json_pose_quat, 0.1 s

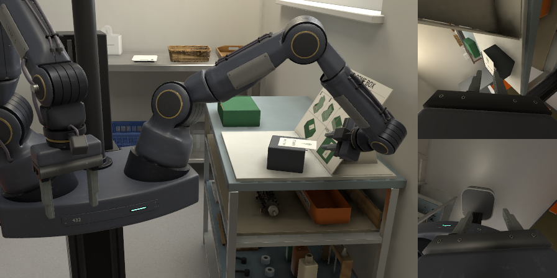R 309 -95 167, 0 0 -100, 22 -98 0, 70. L 119 635 130, -93 0 -37, 32 -50 -80, 26. Base. Camera 1061 -156 554, -86 38 -34, 40 92 2
{"right": {"position": [0.309, -0.095, 0.167], "rotation": [0.001, 0.994, 0.111, 0.000], "gripper": 0.070}, "left": {"position": [0.119, 0.635, 0.130], "rotation": [0.279, -0.717, -0.414, 0.487], "gripper": 0.026}, "base": [0.000, 0.000, 0.000]}

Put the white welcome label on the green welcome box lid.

{"right": {"position": [0.309, -0.094, 0.167]}, "left": {"position": [0.118, 0.635, 0.126], "rotation": [0.300, -0.703, -0.422, 0.489]}}
